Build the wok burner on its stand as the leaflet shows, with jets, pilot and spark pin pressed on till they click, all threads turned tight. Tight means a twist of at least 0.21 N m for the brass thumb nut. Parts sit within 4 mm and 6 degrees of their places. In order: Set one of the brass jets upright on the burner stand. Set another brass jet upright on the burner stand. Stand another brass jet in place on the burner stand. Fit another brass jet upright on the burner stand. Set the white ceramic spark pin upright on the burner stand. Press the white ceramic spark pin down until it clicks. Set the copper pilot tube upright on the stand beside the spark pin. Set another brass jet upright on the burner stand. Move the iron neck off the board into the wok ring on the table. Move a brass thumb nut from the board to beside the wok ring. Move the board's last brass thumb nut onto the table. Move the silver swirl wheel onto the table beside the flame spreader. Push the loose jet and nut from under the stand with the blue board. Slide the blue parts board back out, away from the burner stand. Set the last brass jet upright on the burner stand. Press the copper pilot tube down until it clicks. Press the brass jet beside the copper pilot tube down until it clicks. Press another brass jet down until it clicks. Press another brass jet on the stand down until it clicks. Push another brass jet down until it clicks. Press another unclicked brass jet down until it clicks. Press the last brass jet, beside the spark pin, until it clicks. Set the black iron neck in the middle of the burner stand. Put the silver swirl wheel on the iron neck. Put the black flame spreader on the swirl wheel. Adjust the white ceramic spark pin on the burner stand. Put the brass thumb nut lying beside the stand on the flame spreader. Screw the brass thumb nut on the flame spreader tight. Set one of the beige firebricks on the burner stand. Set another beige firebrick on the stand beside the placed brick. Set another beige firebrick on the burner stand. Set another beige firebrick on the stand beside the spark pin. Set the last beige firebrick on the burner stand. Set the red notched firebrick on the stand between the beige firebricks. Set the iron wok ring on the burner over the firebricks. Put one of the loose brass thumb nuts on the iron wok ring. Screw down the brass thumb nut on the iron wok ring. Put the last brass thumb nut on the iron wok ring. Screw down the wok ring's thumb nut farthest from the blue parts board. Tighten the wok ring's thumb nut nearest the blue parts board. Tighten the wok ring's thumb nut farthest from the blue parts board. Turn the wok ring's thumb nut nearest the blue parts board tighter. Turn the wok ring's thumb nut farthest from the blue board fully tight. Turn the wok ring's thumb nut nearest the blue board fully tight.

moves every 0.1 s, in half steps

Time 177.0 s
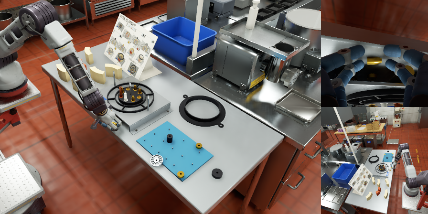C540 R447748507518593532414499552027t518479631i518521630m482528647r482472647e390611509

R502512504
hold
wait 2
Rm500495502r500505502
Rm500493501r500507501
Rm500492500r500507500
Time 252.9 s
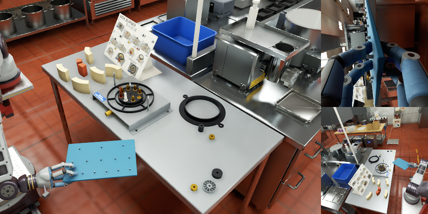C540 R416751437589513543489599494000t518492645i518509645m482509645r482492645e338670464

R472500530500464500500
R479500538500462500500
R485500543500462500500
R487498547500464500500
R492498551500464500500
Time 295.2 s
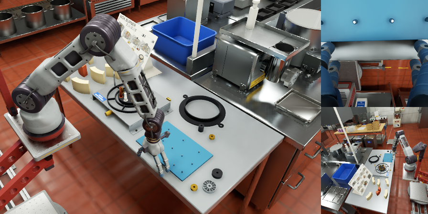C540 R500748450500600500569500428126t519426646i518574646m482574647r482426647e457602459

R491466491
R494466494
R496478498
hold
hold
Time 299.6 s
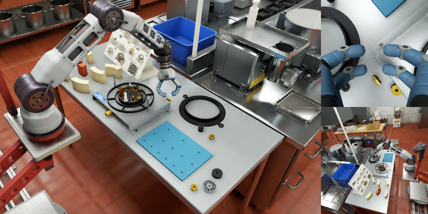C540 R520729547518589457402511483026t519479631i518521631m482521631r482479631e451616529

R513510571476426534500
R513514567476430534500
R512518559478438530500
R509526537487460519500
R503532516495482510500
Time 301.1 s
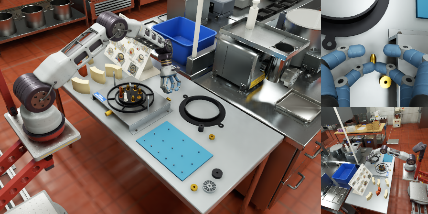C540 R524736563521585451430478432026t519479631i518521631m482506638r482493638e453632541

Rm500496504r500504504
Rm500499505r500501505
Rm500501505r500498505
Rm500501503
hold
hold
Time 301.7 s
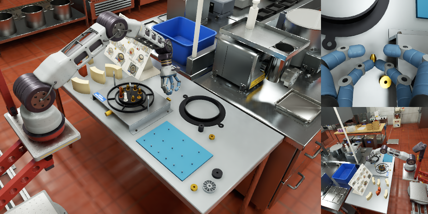C540 R524736563521585451430478432026t519479631i518521631m482508646r482492647e453632541

R500514496500502500500
R500528494
R500536494500502500500
R500530498
R506520506
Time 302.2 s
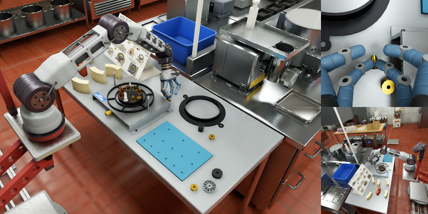C540 R524743562520585450429477433026t519479631i518521631m482508647r482492647e454636541

R513508513
R515504515
R515502515m500496499r500501500
R513504511m500494499
R509504507m500492498
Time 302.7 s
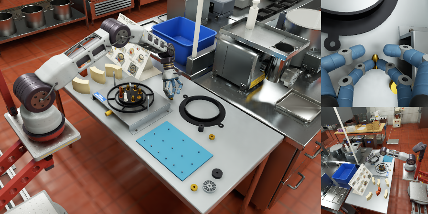C540 R527743566520585450429477433026t519479631i518521631m482510647r482492647e456641542

R506504506m500490497
Rm500489496
Rm500489495r500501499
Rm500489494r500502498
Rm500503498r500491500
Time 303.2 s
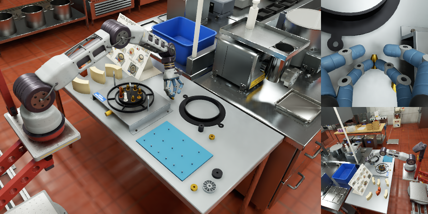C540 R528743566520585450429477433026t519479631i518521631m482507647r482490647e456642543

R500504500m500513499r500486499
Rm500513499r500486499
Rm500516501r500488500
Rm500509502r500497501
Rm500504502r500501501
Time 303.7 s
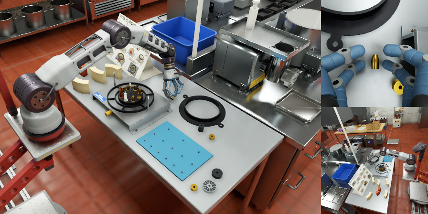C540 R528744566520585451429478433026t519479631i518521631m482523646r482474647e456642543

Rm500500501r500503500
hold
hold
hold
R500492500504508498500
R500488500507518491500
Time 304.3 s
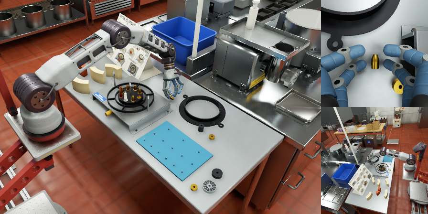C540 R528743566520585451428479434026t519479631i518521631m482523647r482477647e456642542

R502490498513536483500
R502496498518556475500
R502498498522570468500
R500500498524574468500
R502500496522574470500
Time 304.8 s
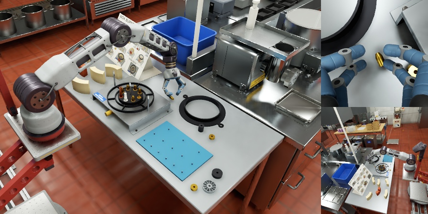C540 R528742566516589457403507478026t519479631i518521631m482523647r482477647e457638540

R502500496522574472500
R502500498522576472500
R502498498520578473500
R502500498518578475500
R502500498518578477500
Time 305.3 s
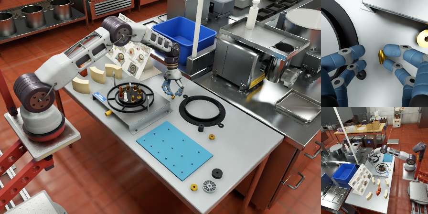C540 R528742566512593465417528548026t519479631i518521631m482523647r482477647e458636536

R502500496519578479500
R500500498517580481500
R502500498517580481500
R502500498515580483500
R502498496515580485500
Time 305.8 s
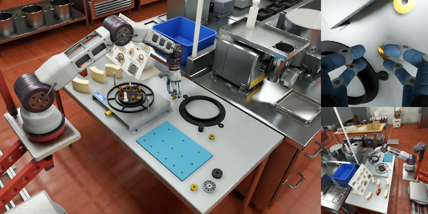C540 R528742565506596474478527594026t519479631i518521631m482523647r482477647e460634533

R502500498513582487500
R502500496513582487500
R502502498511582489500
R500500498511582489500
R500500498509582491500
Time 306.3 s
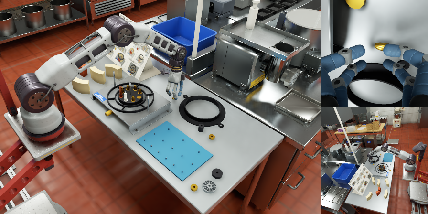C540 R529742565501599483552514584026t519479631i518521631m482523647r482477647e462632530

R502498496510582493500
R504500496510584495500
R502500498508584495500
R500500498506584498500
R500500498506582500500
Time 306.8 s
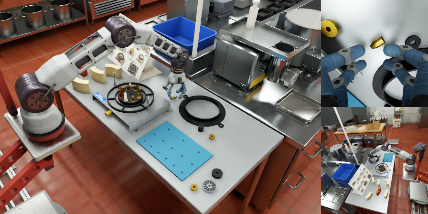C540 R529742564496600492597506525026t519479631i518521631m482523647r482477647e463631526

R502500496506582502500
R502500498504584504500
R502500498502584504500
R502500496502584506500
R502500496500584506500
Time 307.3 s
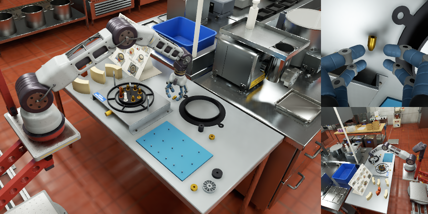C540 R529742564490600501586509450026t519479631i518521631m482523647r482477647e465631523

R502500498501582508500
R500502498501582510500
R502500496499582512500
R502500498497582514500
R502500498497582514500
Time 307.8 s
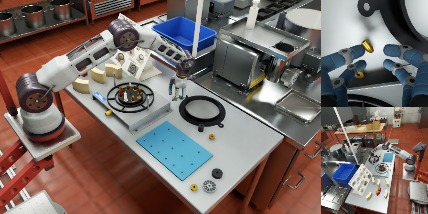C540 R529742563485598510526514405026t519479631i518521631m482523647r482477647e468632519

R502500498497582516500
R502500496495582518500
R502502496493582519500
R500500498493578521500
R500500498495574520500
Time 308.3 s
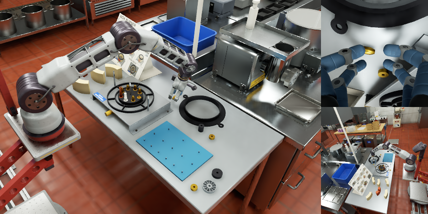C540 R529742563480596519452507413026t519479631i518521631m482523647r482477647e470633516

R502500498495558516500
R502500498497538510500
R500502500498518506500
R500500500
hold
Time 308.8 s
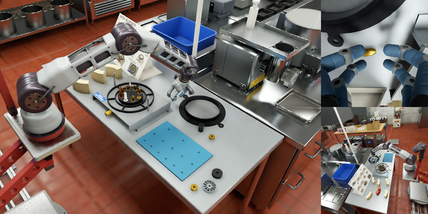C540 R529742563478595523427500432026t519479631i518521631m482523647r482477647e471633515

hold
R500500500502488496500
R498500500505474492500
R498502500511454483500
R498502500515436479500
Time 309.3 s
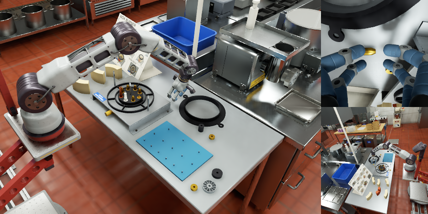C540 R529743563480595523441507419026t519479631i518521631m482523647r482477647e470632515

R496500500514426475500
R496500500514424473500
R496502500514424473500
R498504500512424475500
R498500500512422475500
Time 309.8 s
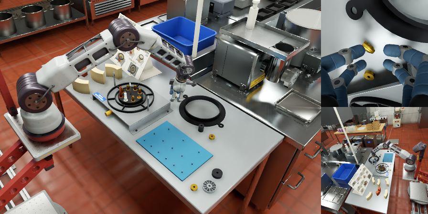C540 R529743563486596524510525404026t519479631i518521631m482523647r482477647e468629515

R498500500512422473500
R496502500510422473500
R496502500508422473500
R496502500508422473500
R496502500506422474500
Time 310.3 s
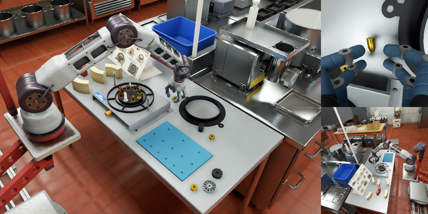C540 R528743563492597524576522439026t519479631i518521631m482523647r482477647e466625515

R498502500506422474500
R498502500504422474500
R498502500504422474500
R496502500502420474500
R496500500502420472500
